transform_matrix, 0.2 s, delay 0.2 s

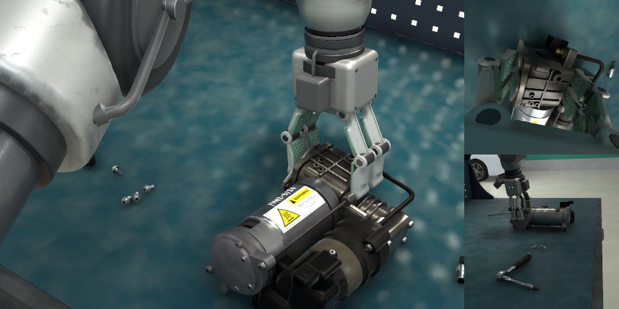R 729 491 68, 6 -17 -98, 59 -79 18, 76. Camera 475 -115 576, 17 78 -61, 98 -19 3
matrix: 0.803 0.593 0.063 0.729 0.594 -0.786 -0.171 0.491 -0.052 0.175 -0.983 0.068; gripper: 0.076

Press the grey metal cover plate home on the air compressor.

matrix: 0.796 0.600 0.073 0.729 0.602 -0.776 -0.188 0.490 -0.056 0.193 -0.980 0.065; gripper: 0.066
